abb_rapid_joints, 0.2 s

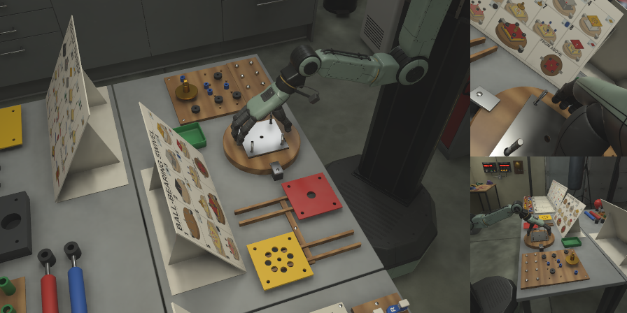R joints 33 -4 115 4 -73 -3, 488 -228 42, 3 1 -100, 87 -50 2, 115, tips 20 -23 142, 27 136 143, 5 136 144, -16 137 139. Torso joints 710. Base. Camera 1275 382 1071, -49 -45 -75, -67 75 -2
MoveAbsJ [33.4,-4.3,114.8,3.7,-72.6,-2.9], vmax, fine, tool0;
g_MoveTo 115.2;
Set_thumb [19.5,-23.5,141.7];
Set_index [27.1,135.6,142.7];
Set_middle [5.1,136.1,143.8];
Set_ring [-16.5,136.6,139.2];
Set_torso [710.3];
Set_base [0.0,0.0,0.0];

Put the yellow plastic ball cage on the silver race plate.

MoveAbsJ [33.3,-2.5,118.7,4.8,-78.2,-3.6], vmax, fine, tool0;
Set_thumb [19.6,-23.5,141.7];
Set_index [27.2,135.9,142.5];
Set_middle [5.0,136.6,143.2];
Set_ring [-16.1,137.0,138.7];
Set_base [0.1,0.0,0.0];
